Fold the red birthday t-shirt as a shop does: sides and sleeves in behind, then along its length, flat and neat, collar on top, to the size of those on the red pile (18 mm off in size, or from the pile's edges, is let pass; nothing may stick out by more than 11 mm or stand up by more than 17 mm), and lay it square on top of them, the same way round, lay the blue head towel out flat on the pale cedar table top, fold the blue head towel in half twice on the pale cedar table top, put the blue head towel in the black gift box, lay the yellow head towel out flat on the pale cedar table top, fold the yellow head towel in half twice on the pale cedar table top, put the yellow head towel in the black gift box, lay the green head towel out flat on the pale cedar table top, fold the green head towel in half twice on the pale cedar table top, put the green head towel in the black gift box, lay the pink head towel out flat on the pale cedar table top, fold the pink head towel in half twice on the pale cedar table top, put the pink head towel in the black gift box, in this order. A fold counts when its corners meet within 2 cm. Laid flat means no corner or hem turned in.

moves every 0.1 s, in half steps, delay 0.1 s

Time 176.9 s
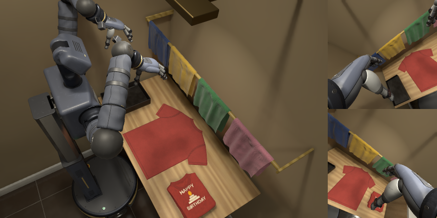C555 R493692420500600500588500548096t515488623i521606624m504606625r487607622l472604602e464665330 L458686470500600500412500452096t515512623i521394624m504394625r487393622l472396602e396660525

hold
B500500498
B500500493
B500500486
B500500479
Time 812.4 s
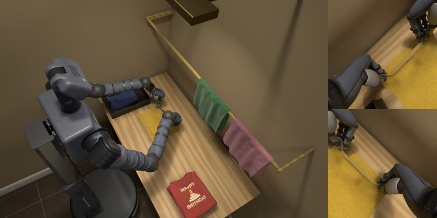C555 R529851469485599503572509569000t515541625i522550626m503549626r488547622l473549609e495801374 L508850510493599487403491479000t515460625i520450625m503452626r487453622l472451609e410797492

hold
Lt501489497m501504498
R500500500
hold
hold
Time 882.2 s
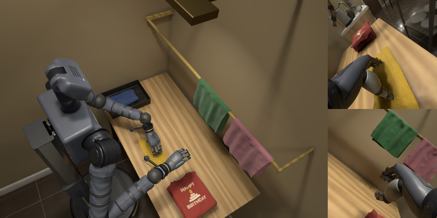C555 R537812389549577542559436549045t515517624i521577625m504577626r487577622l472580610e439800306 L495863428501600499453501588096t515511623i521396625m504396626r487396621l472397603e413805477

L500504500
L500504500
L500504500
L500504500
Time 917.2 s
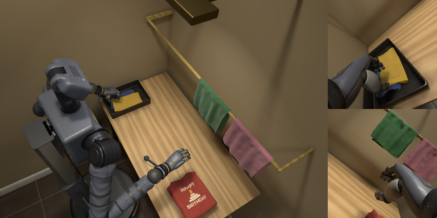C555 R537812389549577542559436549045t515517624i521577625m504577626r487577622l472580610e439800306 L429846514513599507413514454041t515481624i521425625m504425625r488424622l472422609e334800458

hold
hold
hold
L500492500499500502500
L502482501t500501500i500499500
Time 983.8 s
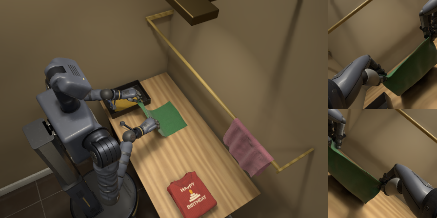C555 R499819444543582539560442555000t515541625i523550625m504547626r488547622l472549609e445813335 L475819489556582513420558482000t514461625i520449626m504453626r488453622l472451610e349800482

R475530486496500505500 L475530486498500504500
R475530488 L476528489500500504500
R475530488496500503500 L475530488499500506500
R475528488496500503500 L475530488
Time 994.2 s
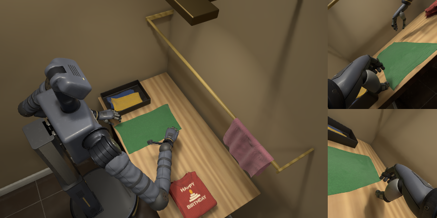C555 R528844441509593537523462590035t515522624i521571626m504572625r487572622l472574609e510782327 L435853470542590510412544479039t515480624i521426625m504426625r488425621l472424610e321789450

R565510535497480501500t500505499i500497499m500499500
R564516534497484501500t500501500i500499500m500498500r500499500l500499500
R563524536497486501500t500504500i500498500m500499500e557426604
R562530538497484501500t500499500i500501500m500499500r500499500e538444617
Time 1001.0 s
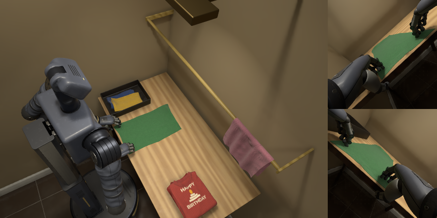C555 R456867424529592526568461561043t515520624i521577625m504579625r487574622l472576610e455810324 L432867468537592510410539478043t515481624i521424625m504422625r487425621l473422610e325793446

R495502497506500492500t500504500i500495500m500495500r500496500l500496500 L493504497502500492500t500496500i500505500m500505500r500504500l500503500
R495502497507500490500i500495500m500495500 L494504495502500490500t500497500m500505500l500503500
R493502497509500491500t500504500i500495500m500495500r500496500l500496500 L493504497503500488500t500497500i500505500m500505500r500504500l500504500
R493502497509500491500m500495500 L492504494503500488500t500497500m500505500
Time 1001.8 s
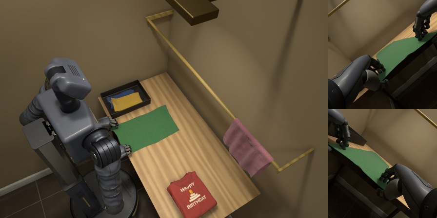C555 R454867424542583537562444555025t516527624i521567626m504568626r487566622l472568610e452810325 L430867467553584513419555480025t515473624i521433626m504431626r488434621l472431610e326793435

R496502498508500493500t500503499i500497499m500498499r500495500l500495500 L493504497503500488500t500499500i500503499m500502499r500503500l500503499
R498500499504500495500t500509498i500494499m500496499 Lt500494499i500506499m500504499r500503500l500503500
Rt500500501i500500501m500498500r500501500l500501500 Lt501489497i499509498m500505499r500503500l500502500
Rt500502500i500499500r500499500l500499500 Lt501486495i499511497m500505498
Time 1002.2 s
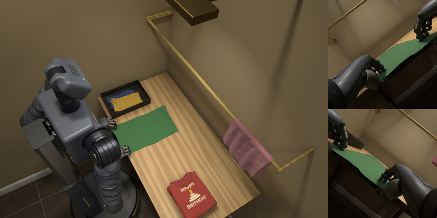C555 R453867423547577543558437551015t515534623i521563625m504564625r487561622l472563610e452811327 L429868466560578515424562481018t516468624i521436625m504434625r488439621l472437609e327794432

Rt501508498i500495499m500497500r500498500l500498500 Lt501489497m500505499r500502500l500502500
Rt501511497i500494498m500496499r500496500l500496500 Lt500499500i500506499m500503500r500502500l500502500
Rt500505499i500496499m500497499 Lt499506502i500502500m500500501
Rt499499501i500498500r500498500l501498500 Lt499504502i500503500m500501500r500502500l500502500
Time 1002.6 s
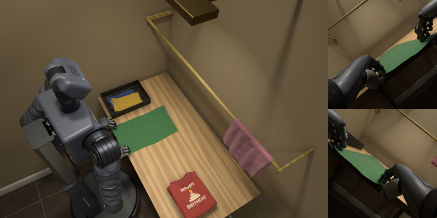C555 R453867423547577543558437551008t516539622i521561625m504563625r487560622l472562610e452811327 L429867466560578515424562481004t516458621i520440625m504438624r488441621l472439609e327794432

Rt499496501i500499500 Lt499504502r500502500l500502500
Rt499496501m500499500 Lt500503501i500502500m500501500
Rt500496501r500498499l500499500 Lr500502500l500502500
Ri500500501
Rt500499500i500499500
R500502500t500505499i500497499m501498500 L500504500t500501501i500501500r500499500l500499500
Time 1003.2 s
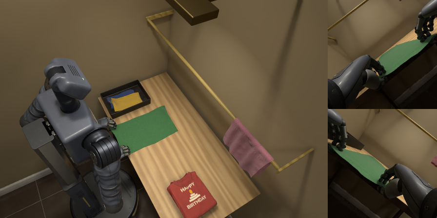C555 R453867423547577543558436551012t515535623i521561625m504562625r487558622l473559610e451811326 L429867466560578515424562481011t516465623i520440625m504438625r487444622l472443609e327794432

R500500500498500499500t501507498i500496498m501497499 L501500498m500503500r500501500l500496500
R498496499t501511497i499494498m500496499 L499498497t500497500i500503499m500501500l500499500
R496494500t501509497i499494498m500496499l500499500 L499496497t500492498i500506499m500502500l500502500
R496494500r500499500 L497496496t500491497i500506498m500502499r500502499
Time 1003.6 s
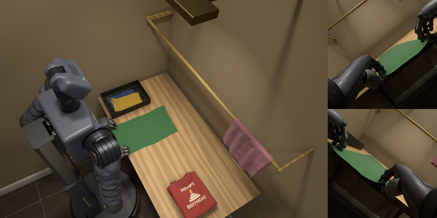C555 R452866423547577542558437552001t516542621i521557624m504559624r487557621l473559610e451811326 L429867466560579515424562481009t516464624i520441625m504439625r487445622l472441609e327793432

R497494501t500501500i500498500m500499500 L497494496t500492497i500506498m500503499
R498494499t500503499i500497500m500499500r500498500l500499500 L498494499t501494498m500503499l500502500
R498494499t500504499i500496499m500499500 L498494499t501494498i500505498
R498496499t501506498i500495499m500498500l500498500 L498496499t501493498
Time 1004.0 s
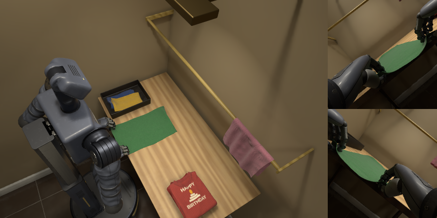C555 R452865423547577542558437552000t516543622i521557624m504558624r487556621l472558610e451810326 L429866465560579515424562481000t516458622i521444624m504442624r487446621l472444609e326792431

Rt501508497i500494498r500499500 Lt501492497i500506498
Rt501509497i500493498m500497499 Lt501491497i500507498m500502500
Rr500498500l500499500
Li499508498
Ri499492498m500498500l500499500 Lt501490496m500502499l500501500
Rt501509497 Li499509497
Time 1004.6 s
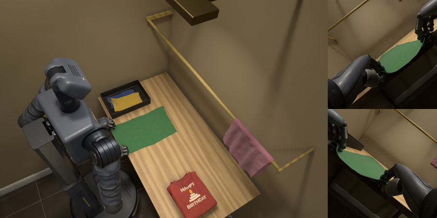C555 R452865423547577542558437552000t516544622i521557625m504555624r487553621l472556610e451810326 L428865465560579515424562481000t515457622i521444625m504444624r487446621l472445609e326792431

Rr500499500l500499500 Lm500502499l500502500
Rt501510496i500492497m500498499l500498500
Ri500491497r500498500
Rt501510496
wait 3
Rm500498500
hold
hold
Rt501511496
Ri499491497l500499500 L500498500
R504494502499500502500m500498499 L505492503499500502500
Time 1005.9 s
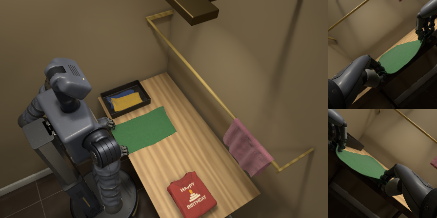C555 R452865423547577542558437552000t515544622i522556625m504554624r487551621l472553610e451810326 L428865465560579515424562481000t515457622i521445625m504445624r487446621l472447609e326792431

R509486504498500504500r500499500 L511486505498500504500
R516476508495500506500i499490496m501497499 L518476508499500506500
R521468512494500508500 L524468511498500508500
R526460514491500509500 L528458515498500510500r500501500
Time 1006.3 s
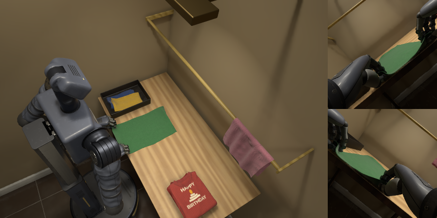C555 R454860425544581540560441553000t515544623i521556625m504553624r487550621l472552610e453809324 L432861467556581514421558481000t515457622i521445625m504445624r487446621l472447609e324791435

R530454516490500511500 L534452518498500510500
R534452518494500508500 L537450520498500508500
R535452519e524498500 L537450520
R535452519499498502500e527500504 L535452519499500502500r500501500
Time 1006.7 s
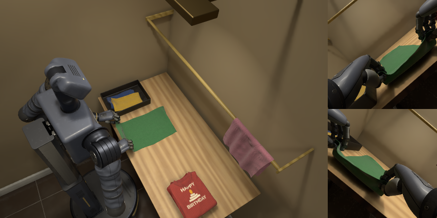C555 R460852428539585536563447556000t515544623i521556625m505553624r487550621l472552610e455809322 L438852470552585513418553480000t515457622i521445625m504445624r487447621l472447609e323791442

R535452519e522500504 L537452520
R535454519e519502507 L537452520500502500500
R537454520e520502509 L537452520
R537454520e521502512 L537452520r500501500
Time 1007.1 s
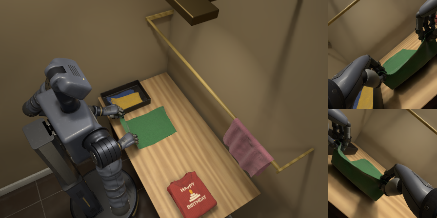C555 R468842432538585536563448557000t515544623i521556625m505553624r487550621l472552610e460809323 L446841474551585512417553480000t515457622i521445625m504445624r487448621l472447609e324792453

R540452519 L538452518
R538452518 L537454520499500502500
R537452520500500500500 L535452519
R536452521 L535452519500502500500r500501500
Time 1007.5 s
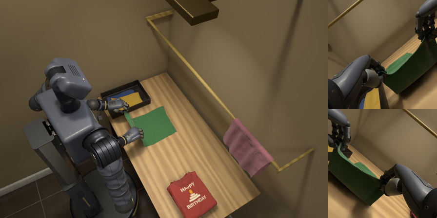C555 R476832436538585536563448557000t515544623i521556625m505553624r487550621l472552610e464809326 L454831478550586512417552480000t515456622i521445625m504445624r487449621l472447609e329794464

R537452520498498499500 L535452519
R536452517e530500525 L535452519
R536452517499500502500e531500528 L536452517
R535452519e529502531 L536450517499500502500
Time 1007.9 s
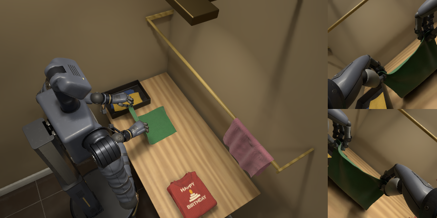C555 R484821440538586535563448558000t515544623i521556625m505553624r487550621l472552610e469810331 L461821482551585512417552481000t515456622i521445625m504445624r487450621l472447609e336796475

R535450519 L535450519
R535450519 L534450518e544496553
R535450519499500502500 L534450518499502502500e547494551
R535450519 L535450519e550496543
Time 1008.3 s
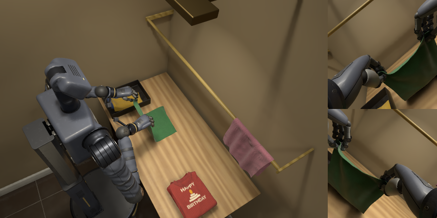C555 R492809445537586535564449558000t515544623i521556625m505553624r487550621l472552610e477810340 L470809487549586511416550481000t515456622i521445625m504445624r487450621l472447609e347796488

R535450519497500501500 L536450517499500502500e552498540
R534450518 L535450519
R534450518499500502500 L534450518499500502500
R534448518 L534450518
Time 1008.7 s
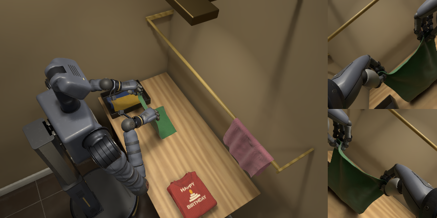C555 R500799449536587534564451559000t515544623i521556625m505553624r487550621l472552610e483809349 L477799491548587511415549481000t515456622i521445625m504445624r487450621l472447609e359795496

R534448516499500502500 L534448518499500502500
R533448515 L533448515
R532448517e536480546 L531448514
R530448516497500501500 L531448514499500502500
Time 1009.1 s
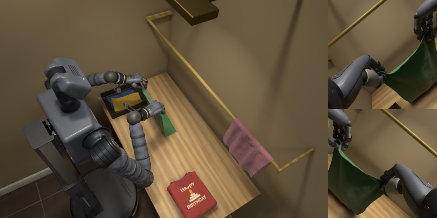C555 R506789452535588533565452559000t515544623i521556625m505553624r487550621l472552610e488807356 L483789494547588510415548480000t515456622i521445625m504445624r487450621l472447609e368793501

R528446515 L528446515
R526446514 L526446514501500503500
R527446513499500502500 L525446514
R525444512 L525444512499500502500
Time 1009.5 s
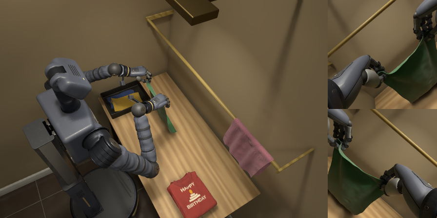C555 R512776455534589532565453560000t515544622i521556625m505553624r487550621l472552610e496801369 L490776498545588511414547480000t515456622i521445625m504445624r487450621l472447609e382788508

R524444511499500502500 L524442511
R521442512 L524442511499500502500
R521442512e543452536 L521442512
R522442510497500501500e554440527 L522440510
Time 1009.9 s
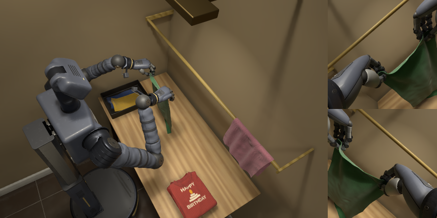C555 R517764458533589532565454560000t515544622i521556625m505553624r487550621l472552610e503793378 L495764500544589510413545480000t515456622i521445625m504445624r487450621l472447609e393782512

R523442508e544444529 L520442509501500503500
R518446508499500502500e528456531 L516448508
R512456508e526458521 L513456506
R506466505e524462509 L508466506500500500500
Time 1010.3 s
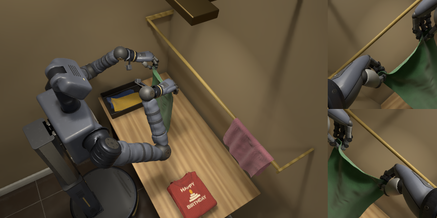C555 R521753460532590530566456561000t515544622i521556625m505553624r487550621l472552610e511783384 L499753502543590510412544480000t515456622i521445625m504445624r487450621l472447609e402775515

R505476503e521470503 L505476503
R504486500e511484501 L504486502
Re503496499
L500500500
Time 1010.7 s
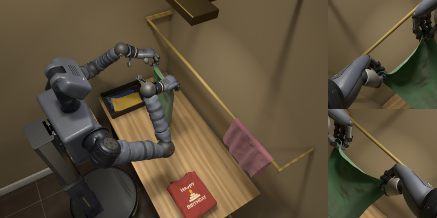C555 R522750460532590530566456561000t515544622i521556625m505553624r487550621l472552610e513779384 L500750503543590510412544480000t515456622i521445625m504445624r487450621l472447609e404773515

hold
hold
R498500499499500502500
hold
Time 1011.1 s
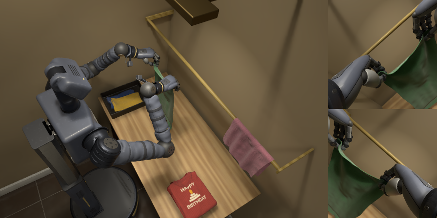C555 R522750460532590530566456561000t515544622i521556625m505553624r487550621l472552610e513779384 L500750503543590510412544480000t515456622i521445625m504445624r487450621l472447609e404773515

R500500500
hold
hold
hold
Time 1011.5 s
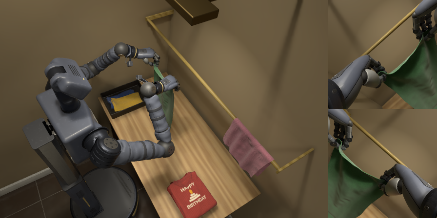C555 R522750460531590530566457561000t515544622i521556625m505553624r487550621l472552610e513779384 L500750503543590510412544480000t515456622i521445625m504445624r487450621l472447609e404773515

hold
hold
hold
hold
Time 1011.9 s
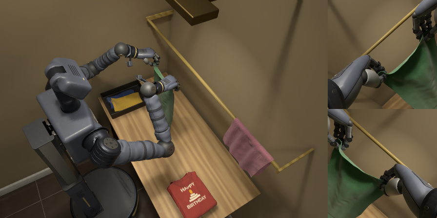C555 R522750460531590530566457561000t515544622i521556625m505553624r487550621l472552610e513779384 L500750503543590510412544480000t515456622i521445625m504445624r487450621l472447609e404773515

hold
hold
hold
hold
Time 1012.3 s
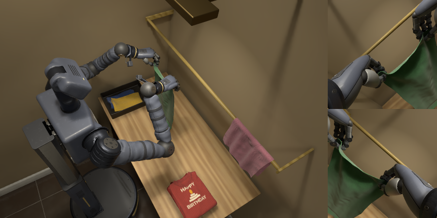C555 R522750460531590530566457561000t515544622i521556625m505553624r487550621l472552610e513779384 L500750503543590510412544480000t515456622i521445625m504445624r487450621l472447609e404773515

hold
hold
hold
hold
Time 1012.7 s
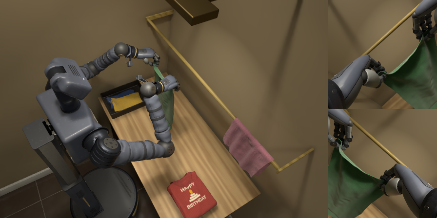C555 R522750460531590530566457561000t515544622i521556625m505553624r487550621l472552610e513779384 L500750503543590510412544480000t515456622i521445625m504445624r487450621l472447609e404773515

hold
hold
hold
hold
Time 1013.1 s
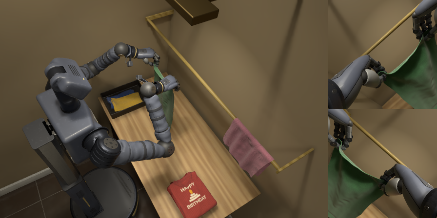C555 R522750460531590530566457561000t515544622i521556625m505553624r487550621l472552610e513779384 L500750503543590510412544480000t515456622i521445625m504445624r487450621l472447609e404773515

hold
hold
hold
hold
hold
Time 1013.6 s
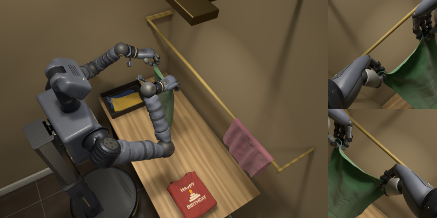C555 R522750460531590530566457561000t515544622i521556625m505553624r487550621l472552610e513779384 L500750503543590510412544480000t515456622i521445625m504445624r487450621l472447609e404773515

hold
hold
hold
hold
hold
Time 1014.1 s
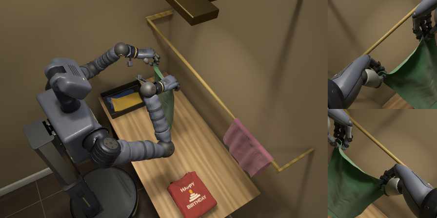C555 R522750460531590530566457561000t515544622i521556625m505553624r487550621l472552610e513779384 L500750503543590510412544480000t515456622i521445625m504445624r487450621l472447609e404773515

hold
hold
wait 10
R457492478 L457492478
R433488464e512480503 L433488464
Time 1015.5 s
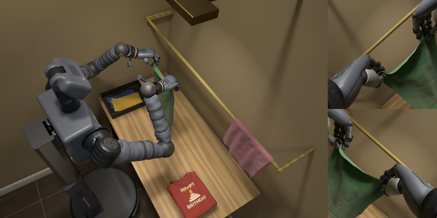C555 R519750459531590530566457561000t515544622i521556625m505553624r487550621l472552610e513779385 L497749501543590510412544480000t515456622i521445625m504445624r487450621l472447609e403773515

R501498503e523478480 L501500503
R582514542e520488472 L582514542
R532508513 L530508512
R445494466 L443492467499500502500
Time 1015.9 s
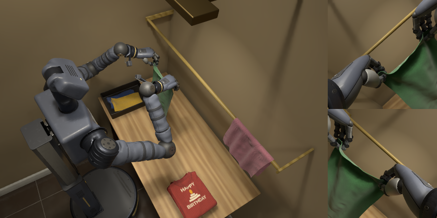C555 R523750460531590529566457561000t515544622i521556625m505553624r487550621l472552610e516776382 L500750503542590510412543480000t515456622i521445625m504445624r487450621l472447609e404773515

R474494490501500498500 L476494489
R551504533 L553504533
R522502510 L519502511
R453494469 L449494467
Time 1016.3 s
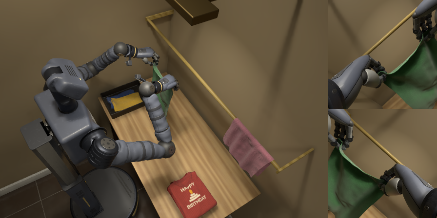C555 R522750461532590529566456561000t515544622i521556625m505553624r487550621l472552610e516776382 L500749504543590510412544480000t515456622i521445625m504445624r487450621l472447609e405773515

R476494485e501496503 L476494485
R538500522 L539502525
R537506520 L536506521
R501510498 L499508497
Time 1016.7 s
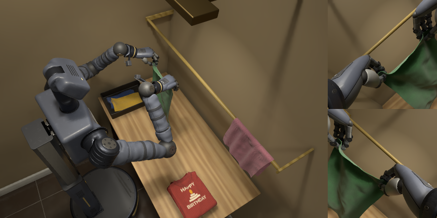C555 R522749460532590530566456561000t515544622i521556625m505553624r487550621l472552610e516775382 L499749503543590510412544480000t515456622i521445625m504445624r487450621l472447609e404773515

R492504494 L490502493
R499498502 L500498500
R503496504
L504500502
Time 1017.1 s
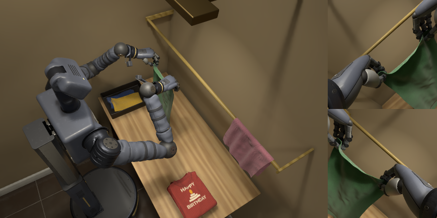C555 R521750460532590530566456561000t515544622i521556625m505553624r487550621l472552610e516776382 L499750502543590510412544480000t515456622i521445625m504445624r487450621l472447609e404773515

hold
hold
hold
hold
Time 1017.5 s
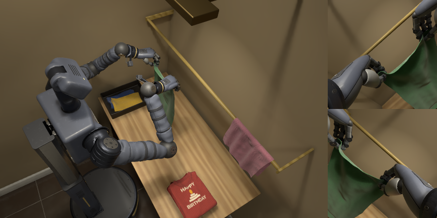C555 R522750460532590530566457561000t515544622i521556625m505553624r487550621l472552610e516776382 L500750503543590510412544480000t515456622i521445625m504445624r487450621l472447609e404773515

hold
hold
hold
hold
